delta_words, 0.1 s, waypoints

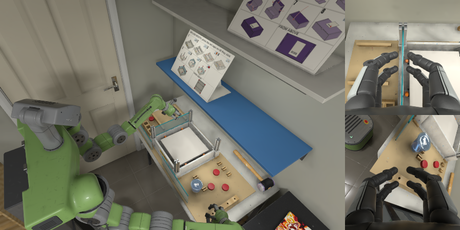R 206 1127 411, -20 77 61, 41 -50 76, 17, tips 18 -17 146, 18 16 147, -18 17 147, -18 -17 147. L 32 1033 1058, 54 77 33, 51 1 -86, 18, tips 18 17 147, 18 -17 147, -18 -17 146, -18 17 146. Base. Camera 1240, 0 70 71, 100 0 0

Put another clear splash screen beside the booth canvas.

R left 56 down 11 away 38 tipaway 5 cw 9 tipleft 29 close 1t500500500i500500500m500500500r500500500 L right 0 open 1t500500499i500500500m500500500r500501500 B500500500
